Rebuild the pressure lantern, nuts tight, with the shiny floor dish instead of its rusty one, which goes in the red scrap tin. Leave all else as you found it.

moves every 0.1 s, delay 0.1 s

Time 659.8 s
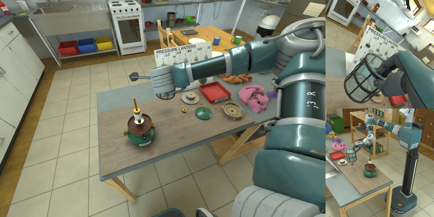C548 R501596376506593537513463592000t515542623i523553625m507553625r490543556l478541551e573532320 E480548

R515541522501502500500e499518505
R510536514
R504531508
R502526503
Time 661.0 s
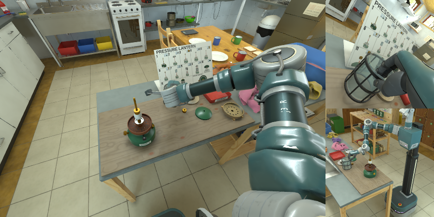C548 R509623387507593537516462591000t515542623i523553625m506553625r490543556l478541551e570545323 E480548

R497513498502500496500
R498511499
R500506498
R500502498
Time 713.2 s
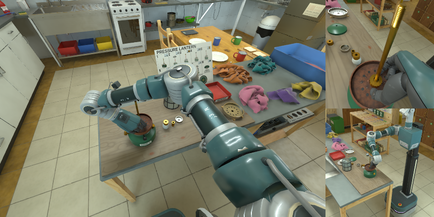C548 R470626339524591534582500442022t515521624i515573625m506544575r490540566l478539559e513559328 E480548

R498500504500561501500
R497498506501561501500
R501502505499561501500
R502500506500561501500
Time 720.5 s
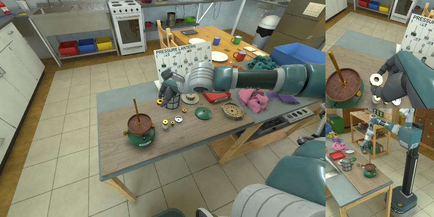C548 R498601349458590489476500597012t516528624i516564625m507545563r490543556l478542551e599541301 E480548

R548553510500509499500
R547552510500509500500
R547551511501510500500
R544550510501510500500
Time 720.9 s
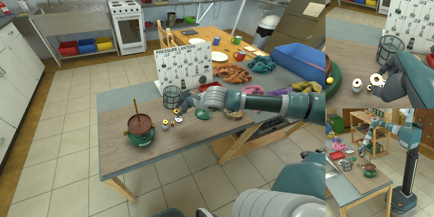C548 R518623355457590495489501599012t516528624i516564625m507545563r490543556l478542551e607553291 E480548

R539547508500508499500
R527542505500506499500
R516536503e496510504
R506530501e495511506
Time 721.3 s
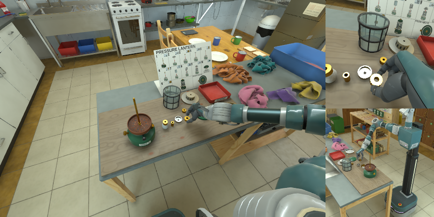C548 R531640358458591499498500600012t516528624i516564625m507545563r490543556l478542551e609557289 E480548

R502524500t500512497i501489497
R499515499t500504499i500496499
R499508499t500499500i500501500
R499504498500501500500t500499500
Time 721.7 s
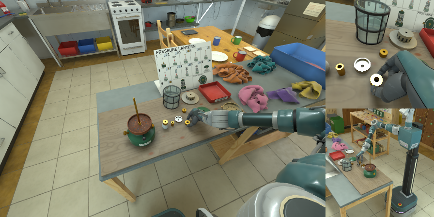C548 R533650359458591499499500600012t516527624i515565625m507545563r490543556l478542551e607560291 E480548

R499504499t500498500i500502500
Rt500496500i500503500
Rt500493500i500507500m500499502r500499501l500499501
Rt499490500i500511500m500499505r500499502l500500503
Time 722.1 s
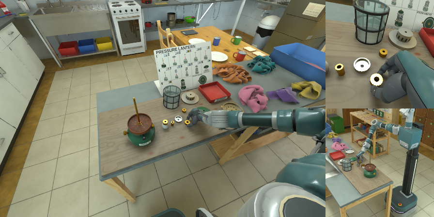C547 R533650359457590500500500600014t517527624i516566625m507545563r490543556l478542551e607560292 E480548

R498499498t498489501i499512500m500498507r500498506l500499504
R498492498t498488502i499512501m500499507r500499504l501497504
R499487498t498490501m499500506r500499507l501498505
R499485498t499498500i500499500r500499505l501500503
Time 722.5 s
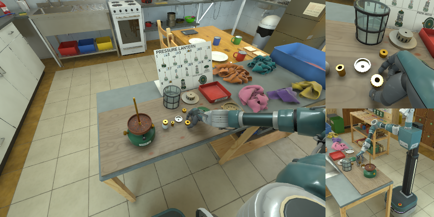C548 R533649359458591499500500600030t515516625i515578625m507543571r490541561l478539555e607560291 E480548

R500490498t500503500i500496500l500501503
R499495499t500505500i500495500m500500501l501500502
Rr500500501
hold
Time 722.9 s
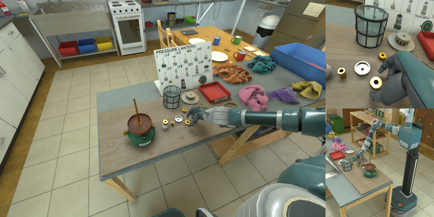C548 R533646359458591500500500600026t515518625i515575625m506543574r490540566l479539559e608559289 E480548

hold
hold
R500499498
hold
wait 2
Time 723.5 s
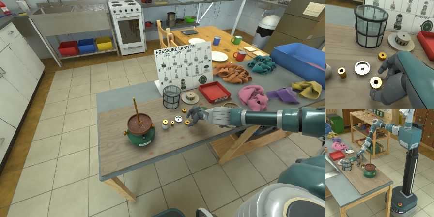C548 R533645358458591500500500600025t515519624i515574625m506543574r490540566l479539560e609559289 E480548

Ri500501500
Rt500496501i501506501m500500507
Rt500485502i502516502m499508528
Rt500475500i505524500m498534546
Rt500474497i506521498m499556542
Ri504516497m501551523
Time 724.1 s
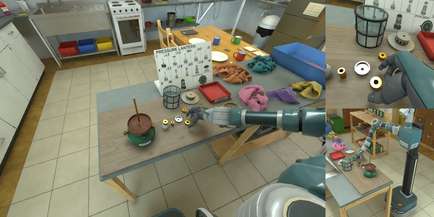C548 R533645358458591500500500600041t515510626i517586627m505545592r490540566l479539560e609559289 E480548

Ri504508498m502534505
hold
hold
hold
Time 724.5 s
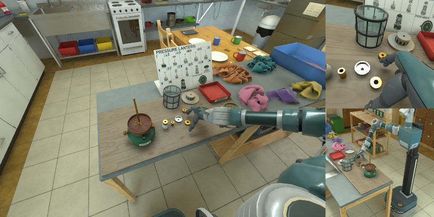C548 R533645358458591500500500600096t515488623i523604625m506605625r490540566l479539560e609559289 E480548

hold
R489495493501502498500t500511502i500497500m500495500
R478490486502504496500t500516502i500491500m500489500
R464484478503507493500t500516501i500491500m500488500
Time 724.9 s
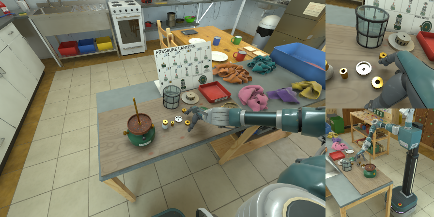C548 R530644357459591501501499600093t515493624i523599626m506603625r490540566l479539560e608559289 E480548

R456481474504509491500t500512500m500488500
R450479471504510490500t500511500i501493499m500488500
R449478471504510489500t500513500i500490499m500488500e458506549
R448478471504510489500t500514500i500490500m500488500
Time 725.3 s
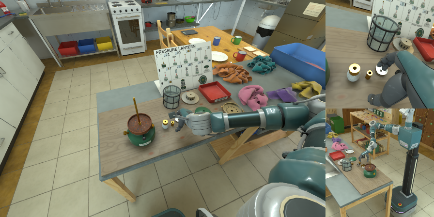C548 R513637347471595510514493599063t515510625i524589626m506587625r490540566l479539560e602561299 E480548

R448479471505510489500i500489500m500488500
R449479470505511489500t500509500i500488500m500488500
R449479469504511489500t500509500i500488500m500488500e406499546
R448479469503510489500t500504500i500488500m500493500e396482537
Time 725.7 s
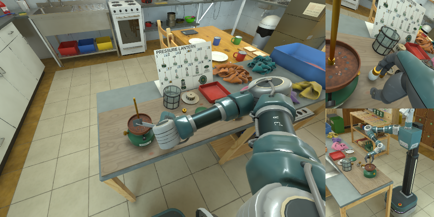C548 R496629337486597519525485596038t515522625i524577626m506574625r490540566l479539560e575565321 E480548

R448479470504510489500t500503500i500495500m500495500e390468524
R450480473504510489500t501500500i500498500m500499500
R454483478504510489500t501505499i500499499m500497499r500500499e402450494
R463490491503508492500t500502500i500497500m500498500r501500500e429455488
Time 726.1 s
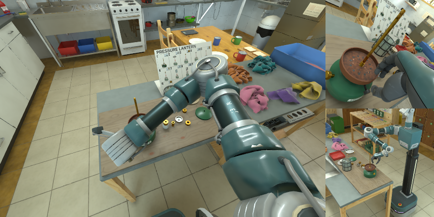C548 R475620325505596526536474589024t515527625i524567626m506566625r490540566l479539560e532555331 E480548

R473496503502505495500t500505499i500497500m500498500r500500499e456468487
R484502512t500509498i499495499m500496499r500500497l500500498e479482491
R490503515t500499500i500499500m500499500r499500500l500499500
R494503510i500501500m500501500r500500501l500500501
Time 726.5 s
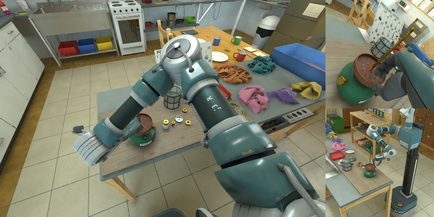C548 R466619327513595528540469586013t515535623i523562625m506563625r490540564l479539559e511541327 E480548

Rm500502501l500500501
R499500499
hold
R500501499
R501508499
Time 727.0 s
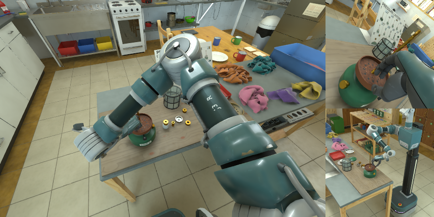C548 R465620329513595528540469586020t515529624i523564625m506564625r490540566l479539560e510541326 E480548

R502515499
R501518499
R500515499t500503500i500498500m500497500
R499509498t500505500i500496500m500495500
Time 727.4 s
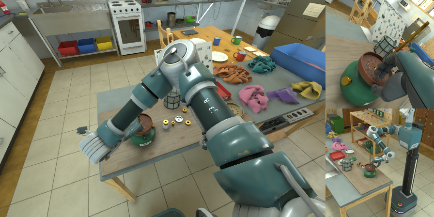C548 R465625329513595528540469586020t515529624i523564625m506564625r490540566l479539560e510544327 E480548

Rm500495500
R499500497t500504500i500496500m500495500
Rt500504500i500496500m500495500
Rt500504500i500496500m500495500
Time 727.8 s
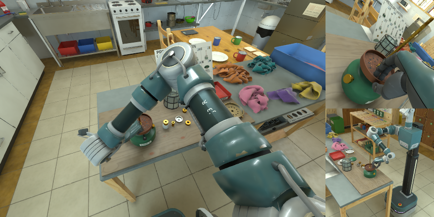C548 R465627328513595528540469586009t515535624i523560625m506558626r490540566l479539560e509546327 E480548

Rt500504500i500495500m500494500
Rt500499500i500495500m500494500
Ri500495500
Rt500503499i500499500m500498499
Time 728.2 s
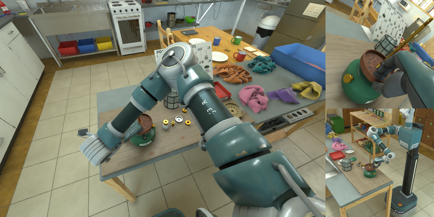C548 R465627328513595528540469586003t515536625i524554625m507553626r490540566l479539560e509546327 E480548

Rt502524491i498492496m499490493r500500499l500500499
Rt506542477i496483490m498481487r500500497l501500497
Rt509550464i494476485m497474481
R499500499t509548466r500500497
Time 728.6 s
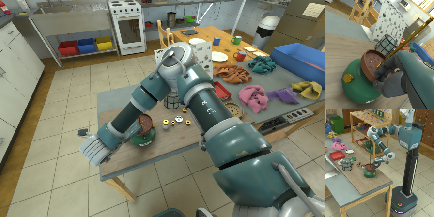C548 R465627328513595528540469586000t515540624i522552624m507552625r490540564l479539558e509546327 E480548

Ri496476486r500500497l501500497
R500498499
R500487499r500500497
R500473499r500500497l500500498
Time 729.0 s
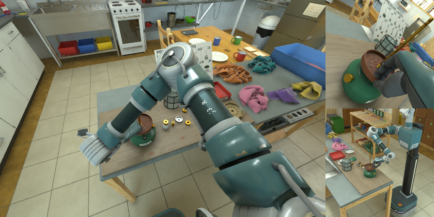C548 R465627328513595528540470587000t515540623i522552624m506552625r490540561l479539555e509546327 E480548

R500458499e507465496
R500450498e507454492
R499446498r500501498l500501498e507447487
R499445498e509448484
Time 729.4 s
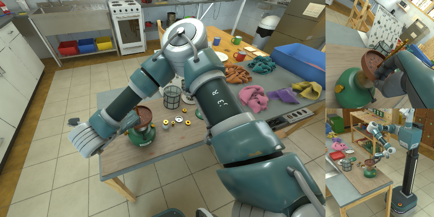C548 R465610328513595528540470587000t515541623i522552624m506552625r491540558l479539553e511533325 E480548

R500445499e511448480
R500445498r499501499l500501499e514452478
R500446498e516461480
R501448499e517464480
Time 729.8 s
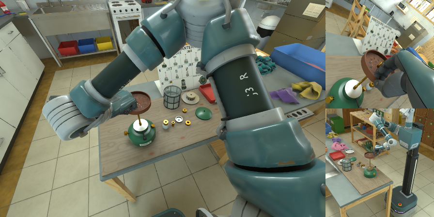C548 R465587328513595528540469586000t515541623i522552624m506552625r490541557l478541551e516512317 E480548

R507459505r500502499l500501500e520469481
R516475511e525480489
R531498522501501500500e534497503
R544516532e543509512
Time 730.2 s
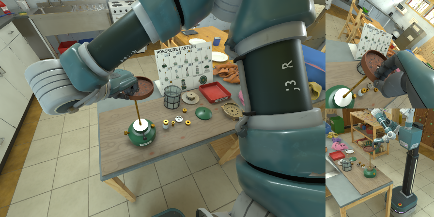C548 R470573332513595528540469586000t515541623i522552624m506552625r490543556l478542551e525500311 E480548

R552527538500502500500e548516514
R554528538e552524514
R554528537501502500500e553527511
R554529537501502499500
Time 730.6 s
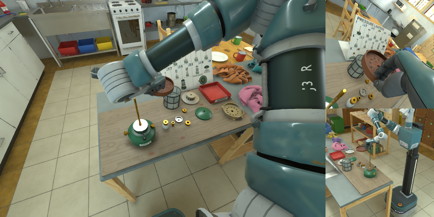C548 R490584347513595527542470586000t515541623i522552624m506552625r490543556l478542551e544506315 E480548

R553528538e554535505
R553528538501501500500e561549503
R555529539501502500500e560557499
R556529539e555558492
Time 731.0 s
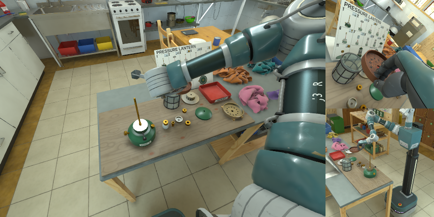C548 R512596363513595527544470585000t515541623i522552624m506552625r490543556l478542551e567520318 E480548

R555527539501502500500e547547486
R554527538501502500500e537538484
R554527539501502500500e528531485
R554528539501502499500e520524488
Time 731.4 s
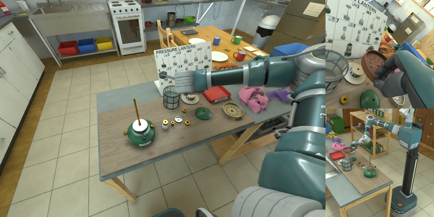C548 R534608380514595526546470584000t515541623i522552624m506552625r490543556l478542551e586539313 E480548

R555528540t508546467i495475485e515518490
R554527540502501500500e509515494
R554527539502502500500e505517497
R553526538e500519502
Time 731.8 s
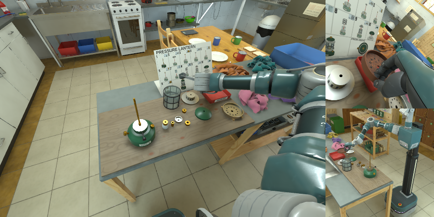C548 R557620397515595526548470582000t515541623i522552624m506552625r490543556l478542551e592547309 E480548

R549525536501502500500e495514505
R543522531
R527520521
R512517510
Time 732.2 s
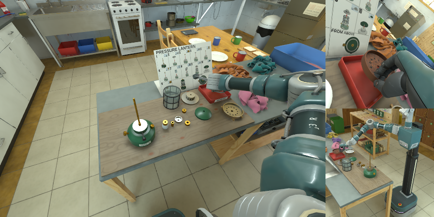C548 R575630409516595525550470581000t515541623i522552624m506552625r490543556l478542551e591553310 E480548

R502509503
R499502500
hold
hold
hold
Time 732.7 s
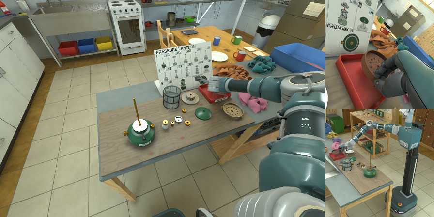C548 R578635412516595526550469581000t515541623i522552624m506552625r490543556l478542551e589556312 E480548

R500510502
R500522505501501500500
R500529504
R499527501
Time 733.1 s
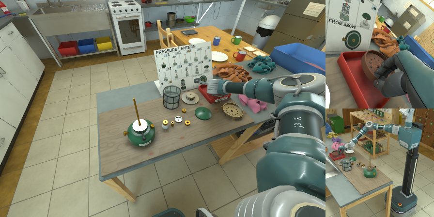C548 R578642414516595526550469581000t515541623i522552624m506552625r490543556l478542551e586558314 E480548

R499520499
R500512498
hold
R499500498
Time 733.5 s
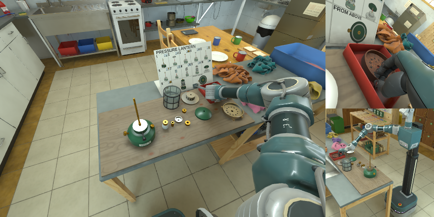C548 R578649414516595527551469581000t515541623i523552624m506552625r490543556l478542551e583563316 E480548

hold
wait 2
Rt505537479i496481490m498480488
R500499499500500500500t501514495i499493497m499493496
Rt500499500i500501500m500501500
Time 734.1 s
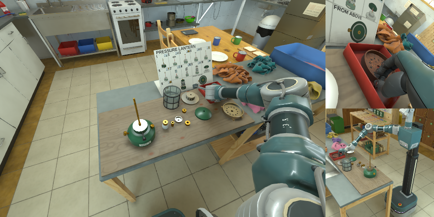C548 R578649414516595527550469581000t515540623i523552624m506552625r490543556l478542551e583563316 E480548

Rt500499500i499501500
Rt500498500i499501500m500501500
Rt500498500i500502500m500501500
R499500498t500494500i500506499m500507499r500499501l500499501
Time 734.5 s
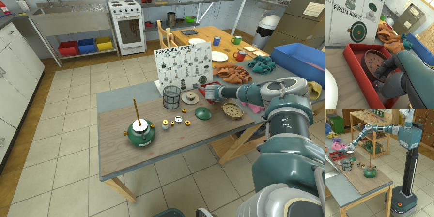C548 R578649414516595527550469581001t515538623i522555625m506555626r490543556l478542551e583563316 E480548

Rt500492501i501508500m500509499r500499502l500500503
Rt501490501r500498506l501498505
Rt501490502i501503501m500503501r500499504l500499503
R499498499t501490502l501498505
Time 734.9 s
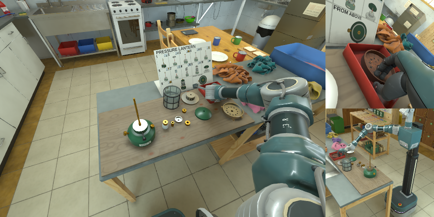C548 R578649414516595527551469580013t515535623i523562625m506563625r490541560l478540555e583563316 E480548

R499488499t500490502r500498503
R499476498t500491502m500499500r500498503l501499503
R501462494t500499501r500499503l500500502
R502458487t500502500i500502500m500502500r500500502
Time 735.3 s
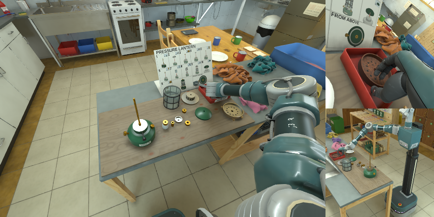C548 R578643414516595527550469581022t515525625i524562625m506563626r490539563l479539559e584561315 E480548

R506467473500503500500t500504499m500502500
R509484458499506500500r500501501
R514502445499515500500r500501501e523497478
R516514439500523500500r500501501e515501485
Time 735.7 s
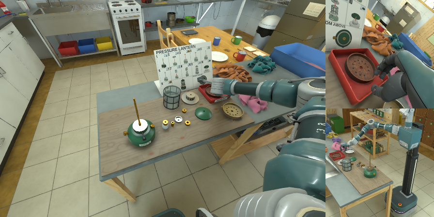C548 R581632402518595525555469577020t515529624i524564625m506564626r490540565l478539560e595555306 E480548

R516519440500526500500
R515518445500524500500
R512514458499519500500
R508510471499513500500
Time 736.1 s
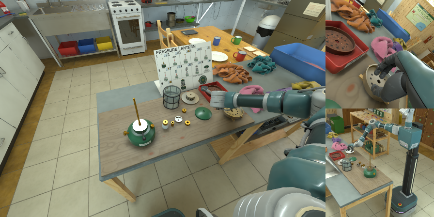C548 R588638381524595520576469557020t515529624i524564625m506564626r490540566l478539560e601556300 E480548

R504505485499507500500
hold
R500499498
hold
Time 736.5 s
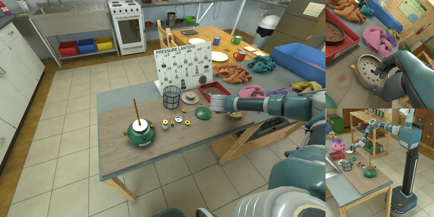C548 R590641373526595516582470548020t515529624i524564625m506564626r490540566l478539560e602557299 E480548

R500500499
R501507500
R502514501
R501517501
R500515500t500502500i500497500m500497500
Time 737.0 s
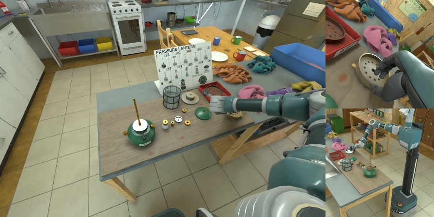C548 R591643374526595515582470548020t515529624i524564625m506564626r490540566l478539560e601558301 E480548

R499509499t500504500i500495500m500495500
R498503498i500495500m500495500
R497499498t499504500i500495500m500494500
Rt499503500i500495500m500494500
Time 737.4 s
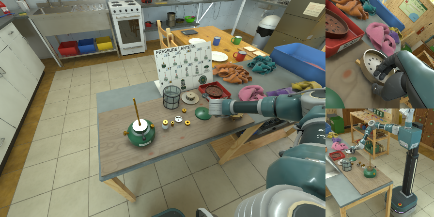C548 R591648374526595515582470548013t516532624i524560625m506560626r490540566l478539560e599559302 E480548

R498499498t500503500i500495500m500494500
R499499498t500504501i500494500m500494500
Rt500504500i500494499
Rt500505500i500496500m500496499
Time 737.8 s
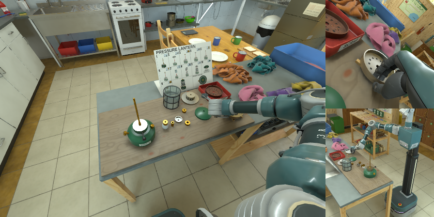C548 R590648374526595516582469548004t515536624i524554626m506554626r490540566l478539560e599559302 E480548

Rt500503500i500499500m500498499
Rt502522492i497490496m499489494r500500499l501500499
Rt506540477i494480489m498480487r500500497l501500497
Rt509550462i492473483m497473480
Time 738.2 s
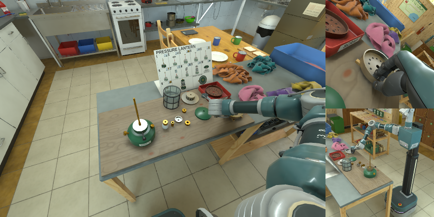C548 R590648374526595515582469548000t515539625i524551626m506552626r490540566l478539559e599559302 E480548

Rt509549463m497474481r500500497
Rt509548464i492472484m497473481r500500497l501500498
R500497499t509547465l501501498
R499488499i492472483r500500497l500500498
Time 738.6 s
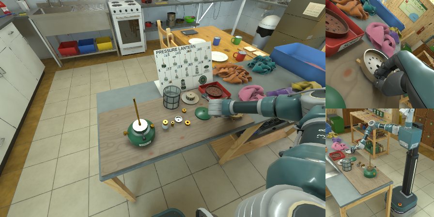C548 R590648373526595515582470548000t515542623i524551625m506552625r490540562l479539556e599559302 E480548

R496476498r500500497l500500498
R486466494501498499500
R475462490501496499500r500501498l500501498
R459462485500494500500
